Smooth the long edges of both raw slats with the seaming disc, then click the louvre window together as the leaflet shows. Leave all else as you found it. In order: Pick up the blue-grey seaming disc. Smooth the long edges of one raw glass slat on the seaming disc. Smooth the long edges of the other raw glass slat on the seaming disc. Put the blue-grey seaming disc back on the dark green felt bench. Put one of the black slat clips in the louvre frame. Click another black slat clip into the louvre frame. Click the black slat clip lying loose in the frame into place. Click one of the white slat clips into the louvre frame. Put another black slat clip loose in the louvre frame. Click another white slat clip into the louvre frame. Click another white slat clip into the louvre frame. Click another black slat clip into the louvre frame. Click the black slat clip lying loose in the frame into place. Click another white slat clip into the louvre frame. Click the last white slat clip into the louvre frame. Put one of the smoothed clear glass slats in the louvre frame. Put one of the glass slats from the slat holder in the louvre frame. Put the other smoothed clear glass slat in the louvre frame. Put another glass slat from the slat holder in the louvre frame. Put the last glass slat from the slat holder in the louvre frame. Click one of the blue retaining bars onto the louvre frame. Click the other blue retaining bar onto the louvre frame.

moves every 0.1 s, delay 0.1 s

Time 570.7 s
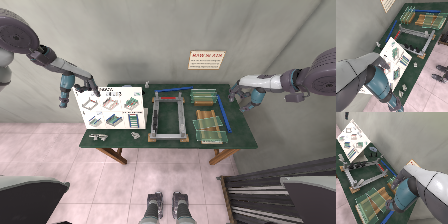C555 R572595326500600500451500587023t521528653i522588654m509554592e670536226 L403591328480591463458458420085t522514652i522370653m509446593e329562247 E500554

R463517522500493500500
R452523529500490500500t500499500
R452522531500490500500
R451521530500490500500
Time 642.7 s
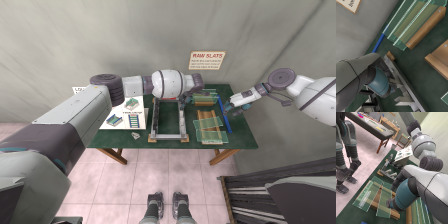C555 R585633339498600499400498502017t521532653i523584655m509554593e666563247 L520666379466587463504462407000t522458653i525431655m509444579e434583333 E500554

hold
L500504500
L499506500
L499508499
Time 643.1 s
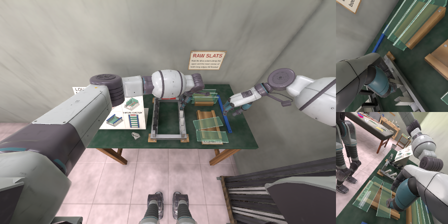C555 R585633339498600499400498502017t521532653i523584655m509554593e666563248 L520666380466587464503462407000t522458653i525432655m509444579e434583333 E500554

L499510499
L499510499
Lt502480494i503520492
L499506499
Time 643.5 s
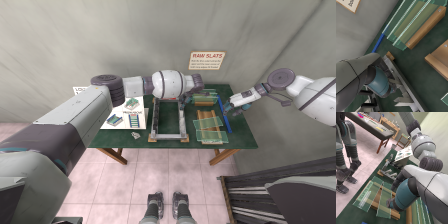C555 R585633339498600499400498502017t521532653i523584655m509554593e666563248 L520667380466587464504462407000t521459653i525432655m509444579e435584333 E500554

L499502499
L499499499
L499497499
L499496500
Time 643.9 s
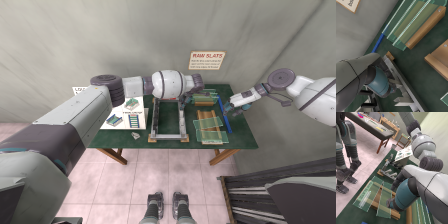C555 R585633339498600499400498502017t521532653i523584655m509554593e666562247 L520667379466587463504462407000t520459653i525432655m509444579e434584332 E500554

L499497500
hold
R500500499
Lt502486496i503516494
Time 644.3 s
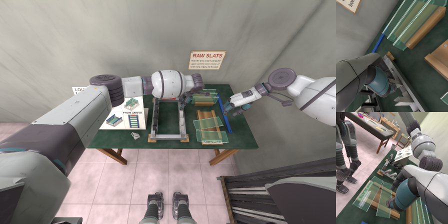C555 R585632339498600499400498502017t521532653i523584655m509554593e665562247 L520666379466587464504463407000t521458653i524431655m509444579e434583332 E500554

L500499500t501495499i501505499
L500500500t500501500i500499500
hold
R497501499500498500500t500498500i499501500 L500498501i500500499
